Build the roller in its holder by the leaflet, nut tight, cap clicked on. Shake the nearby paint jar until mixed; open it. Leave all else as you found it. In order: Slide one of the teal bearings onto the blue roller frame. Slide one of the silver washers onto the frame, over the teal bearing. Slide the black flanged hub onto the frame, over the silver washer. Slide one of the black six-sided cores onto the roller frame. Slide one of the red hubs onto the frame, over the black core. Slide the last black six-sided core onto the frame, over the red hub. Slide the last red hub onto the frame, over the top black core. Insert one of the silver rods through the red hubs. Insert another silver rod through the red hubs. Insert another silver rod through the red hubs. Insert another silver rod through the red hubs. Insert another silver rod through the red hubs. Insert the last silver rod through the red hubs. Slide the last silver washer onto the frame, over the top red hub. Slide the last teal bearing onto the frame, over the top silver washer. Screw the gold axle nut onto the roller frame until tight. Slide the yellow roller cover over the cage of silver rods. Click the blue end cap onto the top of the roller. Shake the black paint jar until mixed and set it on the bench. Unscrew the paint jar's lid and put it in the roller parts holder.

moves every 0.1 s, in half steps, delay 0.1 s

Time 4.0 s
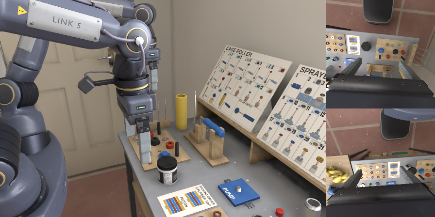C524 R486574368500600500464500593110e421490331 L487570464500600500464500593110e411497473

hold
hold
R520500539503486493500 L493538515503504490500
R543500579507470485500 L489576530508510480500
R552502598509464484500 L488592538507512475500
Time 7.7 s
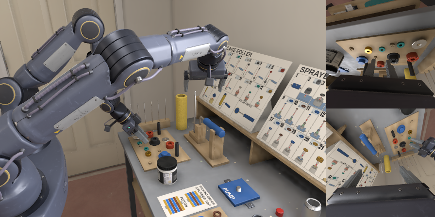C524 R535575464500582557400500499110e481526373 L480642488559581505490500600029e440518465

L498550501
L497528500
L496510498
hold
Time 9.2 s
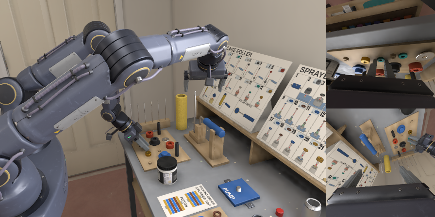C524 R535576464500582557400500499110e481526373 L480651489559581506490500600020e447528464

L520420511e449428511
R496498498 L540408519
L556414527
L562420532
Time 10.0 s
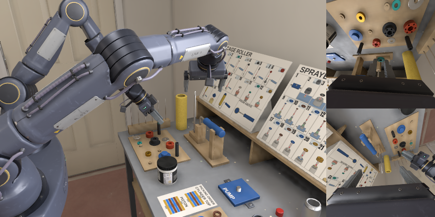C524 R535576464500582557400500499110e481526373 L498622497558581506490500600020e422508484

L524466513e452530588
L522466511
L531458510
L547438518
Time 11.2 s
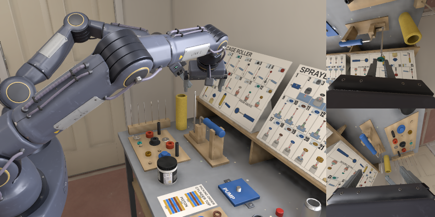C524 R535576464500582557400500499110e481526373 L531587513558581505491500600020e420525507

L508508501
hold
L498502497
hold
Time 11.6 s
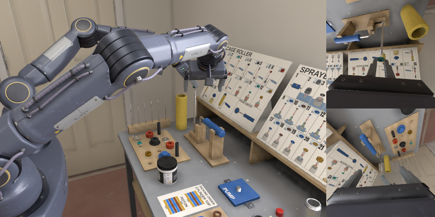C524 R535575464500582557400500499110e481526373 L536589513559581506490500600020e424528506

hold
hold
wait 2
L497510500
L498524501
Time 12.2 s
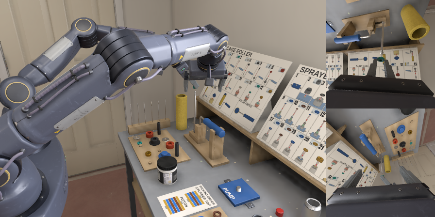C524 R535576464500582557400500499110e481526373 L536589513558581506490500600020e424528505

L498530501
L497532500
L497556500
L497584500e516540513
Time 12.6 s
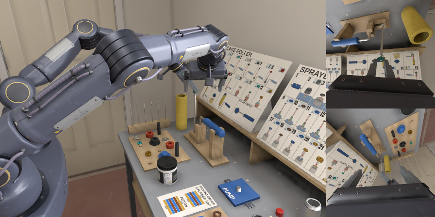C524 R535576464500582557400500499110e481526373 L536595513559581506490500600020e425530506

L499598498e519548513
L498598497e523550508
L498596497
L498598497
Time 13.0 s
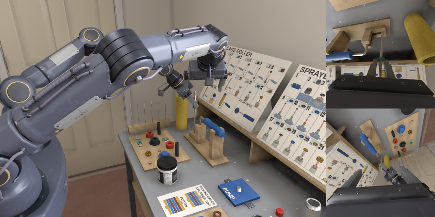C524 R535576464500582557400500499110e481526373 L536615514558581506490500600020e429539509

L499596498
L497592500
L499562498
L499534498
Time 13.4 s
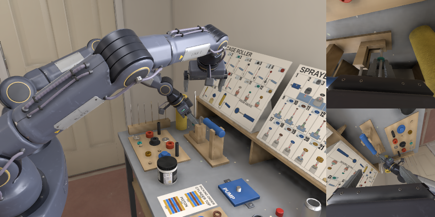C524 R535576464500582557400500499110e481526373 L536637514558581506490500600020e434550509

L497512500
hold
hold
L498500497500500500514
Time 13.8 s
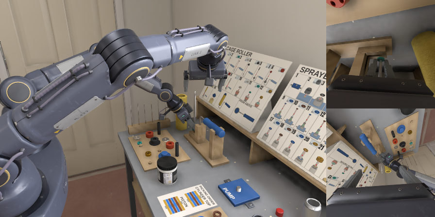C524 R535576464500582557400500499110e481526373 L536641513559581506490500600020e435553508

L498500497500500500509
hold
hold
hold
hold
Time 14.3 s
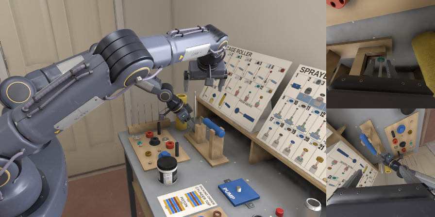C524 R535576464500582557400500499110e481526373 L536642513559581506490500600029e435553508

L492494499
L463476496
L429460493
L411460494500502500500
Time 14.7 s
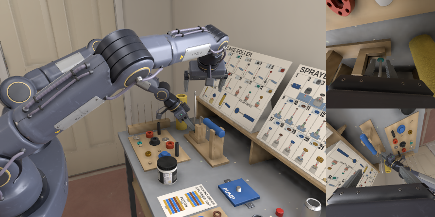C524 R535576464500582557400500499110e481526373 L531639513559581506490500600029e433549509

L403470494500504500500
L404478496500504500500
L403480497500504500513
L403484497500504500500
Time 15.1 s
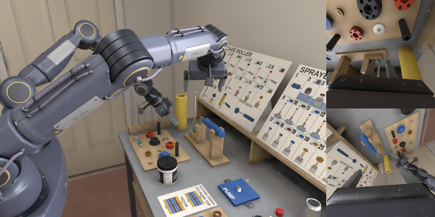C524 R535576464500582557400500499110e481526373 L511633512559580505493500600029e422531509

L402490496500504503500
L403498494500506503500
L403506497e474464487
L404510496500504500500e486470480
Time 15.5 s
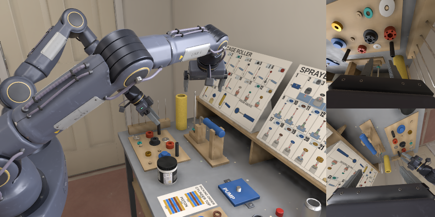C524 R535576464500582557400500499110e481526373 L490631512559581503496500600042e413519507

L406514495500504500500
L412526496500504500500
L430536498
L462530498
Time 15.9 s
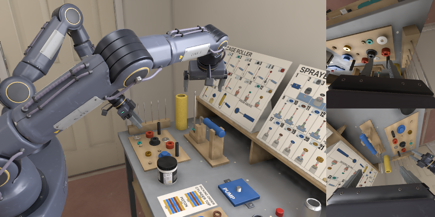C524 R535576464500582557400500499110e481526373 L471636512559581501499500600042e410514504

L486520498
L498508497
hold
hold
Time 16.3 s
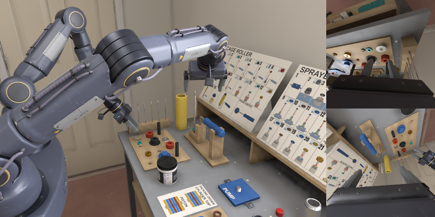C524 R535576464500582557400500499110e481526373 L468640512559581501499500600042e412517505

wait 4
L499530498500502500500
L499558498
L499552498
L499526498500500500500
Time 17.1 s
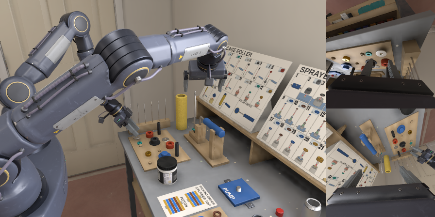C524 R535576464500582557400500499110e481526373 L468646512559581500500500600042e417522507

L499510498
hold
L499498498
L498498497500500500486
hold
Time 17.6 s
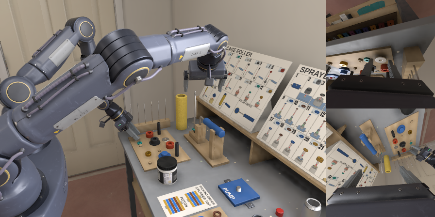C524 R535576464500582557400500499110e481526373 L468650512559581500500500600042e419525508

L499498498
hold
hold
hold
